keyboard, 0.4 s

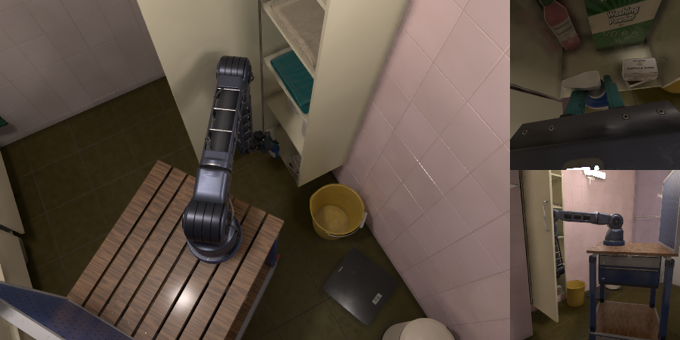R 33 1860 969, 65 65 40, 52 0 -85, 30. Camera 2316, -3 92 40, 100 3 0

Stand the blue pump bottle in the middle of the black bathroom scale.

> d22 r54 s81 e11 x7
